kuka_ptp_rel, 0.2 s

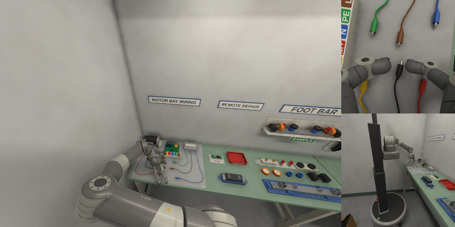R joints -75 77 -61 102 -117 -69 27, 499 129 882, -9 -53 -84, -99 16 0, 20, tips 0 -23 157, 30 125 157, 0 21 160, -30 122 159. Torso joints 857. Base. Camera 26 146 1741, 80 -10 -60, -12 -99 0

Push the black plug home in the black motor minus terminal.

PTP_REL {A1 -1.22, A2 1.27, A3 -0.25, A4 -1.18, A5 -1.23, A6 -0.48, A7 0.87}
GRIP(20.5)
